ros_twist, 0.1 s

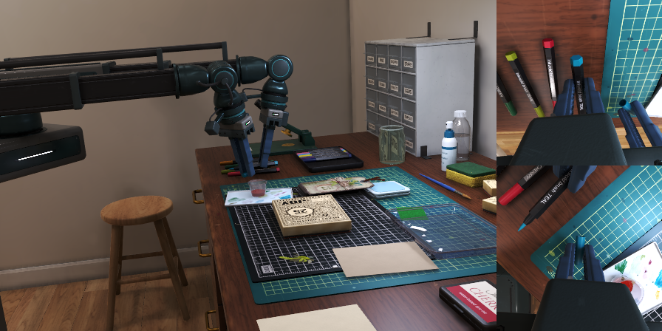R 544 460 43, 1 26 -97, 100 -2 1, 11. L 527 549 42, -16 -18 -97, 75 -66 0, 12. Camera 1335 -531 381, -60 76 -25, 79 60 -7

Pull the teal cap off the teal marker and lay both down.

right_twist: {linear: {x: -0.001, y: -0.006, z: -0.096}, angular: {x: 0.04, y: 0.00, z: 0.00}}
right_gripper: {position: 0.000}
left_twist: {linear: {x: -0.003, y: -0.005, z: -0.096}, angular: {x: 0.00, y: 0.00, z: 0.00}}
left_gripper: {position: 0.000}
